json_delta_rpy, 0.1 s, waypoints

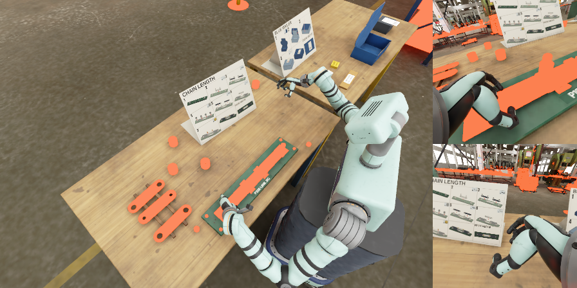R 467 -351 1051, 37 53 -76, 82 -58 0, 32, tips 13 8 92, 13 70 92, 5 36 62. L 454 233 877, -17 -51 -84, -96 29 2, 27, tips 13 -13 92, 13 -68 92, 5 -38 53. Base. Camera 318 645 1916, 27 -52 -81, -89 -47 0

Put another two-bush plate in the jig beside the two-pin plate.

{"right": {"position": {"x": -0.5, "y": -0.4, "z": 0.0}, "rotation": {"roll": -0.1, "pitch": 0.0, "yaw": 0.5}, "grip": 0.42, "thumb": {"thumb_x": -0.1, "thumb_y": -1.0, "thumb_z": 0.2}, "index": {"index_x": 0.0, "index_y": 0.0, "index_z": -0.1}, "middle": {"middle_x": 0.0, "middle_y": 0.5, "middle_z": -0.6}}, "left": {"rotation": {"roll": -0.1, "pitch": 0.0, "yaw": 0.0}, "grip": 0.15, "thumb": {"thumb_x": 0.0, "thumb_y": -9.0, "thumb_z": -3.0}, "index": {"index_x": 2.0, "index_y": 11.0, "index_z": -2.0}, "middle": {"middle_x": 0.0, "middle_y": 0.0, "middle_z": -0.1}}, "base": {"forward": 0.2, "left": -0.4, "turn_left": 0.1}}
